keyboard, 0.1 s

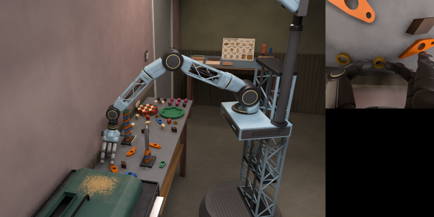R -348 988 1426, -14 98 -13, -1 -14 -99, 26, tips 0 -27 158, 30 109 170, 0 22 161, -30 95 176. Base. Camera 1017, -1 43 90, 100 2 0

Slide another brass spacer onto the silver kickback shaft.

> d12 r17 s6 q4 x14
